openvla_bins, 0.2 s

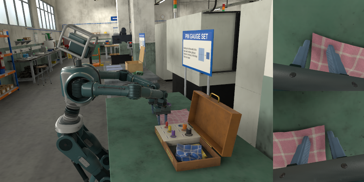R 183 225 1513, 4 96 27, -98 9 -15, 37. L 155 168 1736, 5 96 27, 99 -8 13, 36. Base. Camera 634, -5 -96 -26

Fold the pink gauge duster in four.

128 130 129 128 128 128 85 128 131 129 128 128 128 83 128 128 128
